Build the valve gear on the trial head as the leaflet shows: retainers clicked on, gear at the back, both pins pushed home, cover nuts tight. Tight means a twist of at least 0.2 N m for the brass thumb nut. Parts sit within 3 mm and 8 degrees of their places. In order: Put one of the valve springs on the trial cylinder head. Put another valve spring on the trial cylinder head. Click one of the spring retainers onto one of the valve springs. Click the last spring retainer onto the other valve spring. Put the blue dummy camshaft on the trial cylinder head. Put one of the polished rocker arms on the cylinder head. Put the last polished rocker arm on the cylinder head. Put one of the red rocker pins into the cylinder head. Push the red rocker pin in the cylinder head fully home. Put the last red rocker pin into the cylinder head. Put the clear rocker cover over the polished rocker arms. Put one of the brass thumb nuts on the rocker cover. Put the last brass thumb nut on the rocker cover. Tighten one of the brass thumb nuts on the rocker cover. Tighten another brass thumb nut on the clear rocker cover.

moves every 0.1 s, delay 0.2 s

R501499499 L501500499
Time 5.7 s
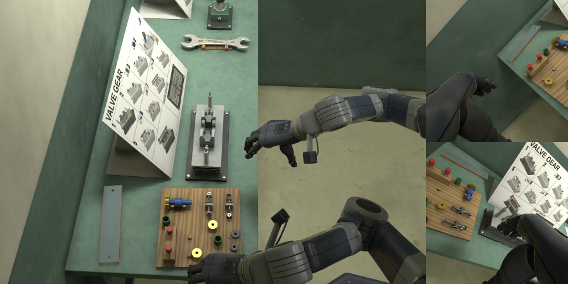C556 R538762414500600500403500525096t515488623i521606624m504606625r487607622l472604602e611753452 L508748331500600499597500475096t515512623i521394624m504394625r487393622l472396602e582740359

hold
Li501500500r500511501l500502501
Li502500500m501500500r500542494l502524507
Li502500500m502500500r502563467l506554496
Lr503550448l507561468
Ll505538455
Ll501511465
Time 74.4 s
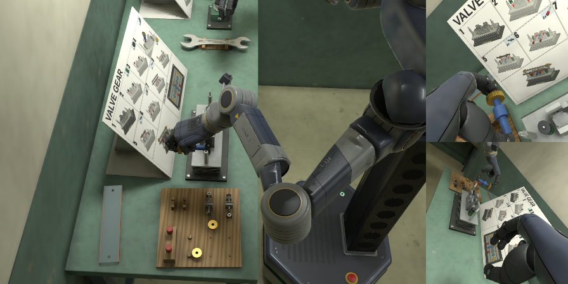C556 R511749535488596474460471413032t515524624i524570625m506570625r490540566l479539559e591743561 L489764430500600500600500498066t515494625i524413626m507413625r490457556l478458551e532706355

L518513542500501500500e483511541
L512519527500501500500e491512527
L506520511500501500500e498512511
L503512501e500506503
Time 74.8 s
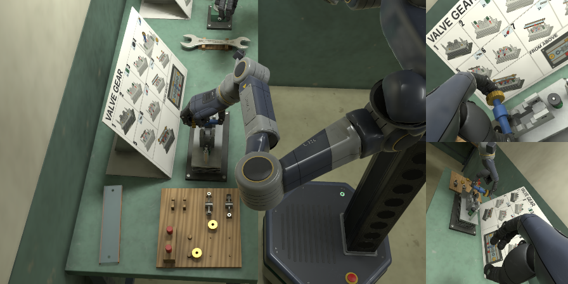C556 R511749535488596473460471413032t515524624i524570625m506570625r490540566l479539559e591743561 L496768451500600500600500496066t515494625i524413626m507413625r490457556l478458551e524710371

L502503498
hold
hold
L500504500
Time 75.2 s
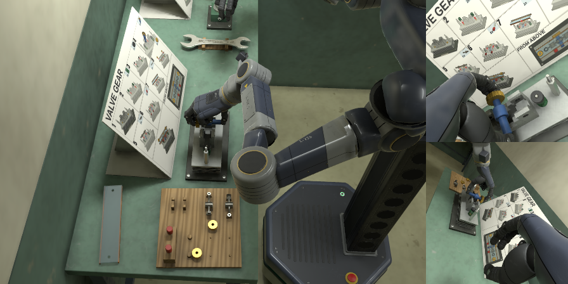C556 R511749535488596474460471413032t515524624i524570625m506570625r490540566l479539559e591743561 L497773452500600500600500496066t515494625i524413626m507413625r490457556l478458551e524712372

L499510499500501499500
L500512498
L501511498
L501509499
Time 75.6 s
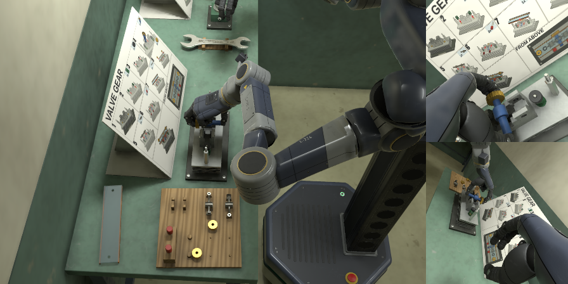C556 R511749535488596473460471413032t515524624i524570625m506570625r490540566l479539559e591743561 L497776452501600500600499495066t515494625i524413626m507413625r490457556l478458551e525714372

L501507499
L501504499
L501501499
hold
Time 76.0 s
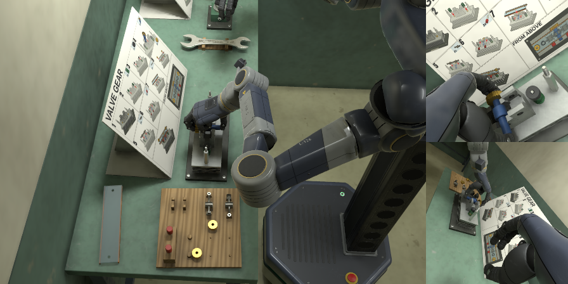C556 R511749535488596474460471413032t515524624i524570625m506570625r490540566l479539559e591743561 L497780452501600500600499495066t515494625i524413626m507413625r490457556l478458551e525716372

hold
Lt500491500i500505500m500505500
Lt500501500i500501500m500501500
Lt500502500i500498500m500499500
Lt500502500i500497500m500497500
L502500499t500503500i500496500m500496500
